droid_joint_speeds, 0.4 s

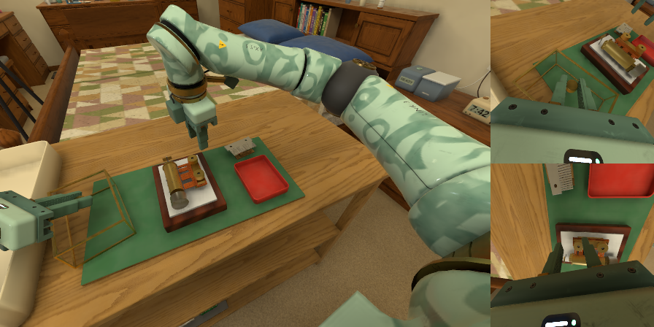R joints 104 30 -75 94 -144 127 100, 582 -140 934, 15 -2 -99, -98 -13 -15, 36. L joints 61 50 -46 117 -128 62 -18, 577 125 888, 49 -66 -57, -80 -59 -1, 21. Torso joints 192. Base. Head -31 45. Camera 204 -42 1226, 60 -37 -71, -52 -86 0

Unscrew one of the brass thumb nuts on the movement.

[0.00, 0.00, 0.00, 0.00, 0.00, 0.00, 0.00, 0.67, 0.10, 0.01, 0.02, 0.03, 0.03, 0.10, 0.02, 1.00, 0.000, 0.000, 0.000, 0.000, 0.00, 0.00]
